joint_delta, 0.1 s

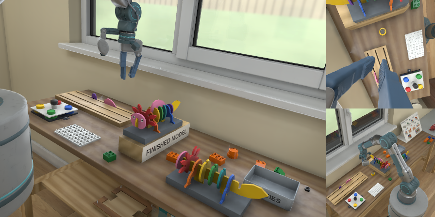R joints -5 34 101 0 45 -58, 583 49 216, -1 0 -100, -89 45 0, 16. Torso joints 202. Base. Camera -80 -763 481, 70 62 -35, 69 -72 10

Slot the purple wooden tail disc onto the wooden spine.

R448524476505499494500 B500500500
